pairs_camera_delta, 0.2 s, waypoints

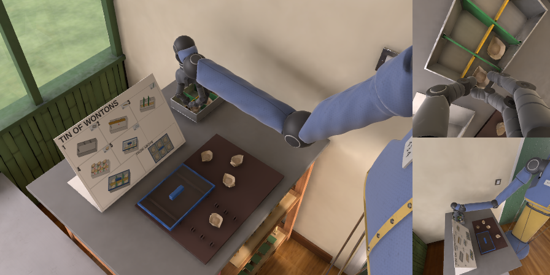R -47 -137 1605, 12 73 68, 97 6 -24, 4, tips 0 -21 177, 15 22 178, -15 -10 160. Base. Camera 1171, 0 -67 -74

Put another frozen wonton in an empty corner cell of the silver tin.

position x=+1 y=+9 z=+9 rotation rx=-0.2 ry=+0.5 rz=-0.2 grip=-4 thumb thumb_x=+0 thumb_y=+9 thumb_z=-3 index index_x=+0 index_y=-12 index_z=-5 middle middle_x=+0 middle_y=-1 middle_z=+0 | base forward=+0 left=+0 turn_left=+0.0
